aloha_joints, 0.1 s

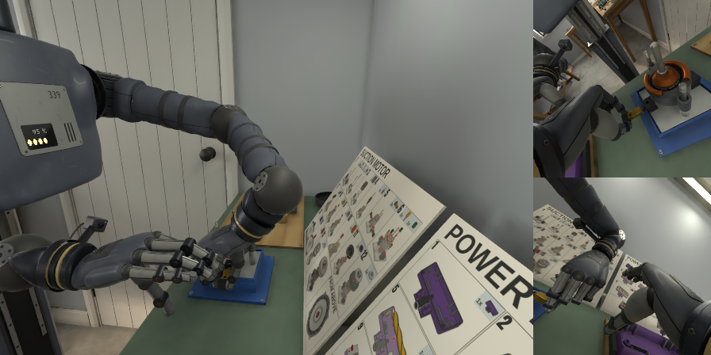R joints -30 12 -22 138 -50 -28 51, 414 -124 126, 76 11 -64, 65 -3 76, 96, tips 15 -12 123, 21 106 124, 4 106 125, -13 107 122, -28 104 102. L joints 77 2 -99 67 115 -96 -116, 425 -24 52, -1 5 -100, 100 -2 -1, 4, tips 17 -33 124, 19 -58 125, 7 -45 62, -10 -43 56, -22 -42 51. Torso joints 751. Base. Camera 561 -421 372, -12 95 -28, 99 12 -1
[1.352, 0.038, -1.722, 1.162, 2.002, -1.673, -2.024, 0.04, 0.017, -0.033, 0.124, 0.019, -0.058, 0.125, 0.007, -0.045, 0.062, -0.010, -0.043, 0.056, -0.022, -0.042, 0.051, -0.523, 0.206, -0.393, 2.412, -0.875, -0.493, 0.899, 1.00, 0.015, -0.012, 0.123, 0.021, 0.106, 0.124, 0.004, 0.106, 0.125, -0.013, 0.107, 0.122, -0.028, 0.104, 0.102, 0.751, 0.000, 0.000, 0.000]

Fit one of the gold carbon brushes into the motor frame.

[1.340, 0.049, -1.709, 1.150, 2.019, -1.684, -2.043, 0.00, 0.022, -0.056, 0.116, 0.020, -0.037, 0.117, 0.007, -0.045, 0.062, -0.010, -0.043, 0.056, -0.021, -0.042, 0.051, -0.522, 0.205, -0.394, 2.412, -0.874, -0.494, 0.897, 1.00, 0.015, -0.012, 0.123, 0.021, 0.106, 0.124, 0.004, 0.106, 0.125, -0.013, 0.107, 0.122, -0.028, 0.104, 0.102, 0.751, 0.000, 0.000, 0.000]
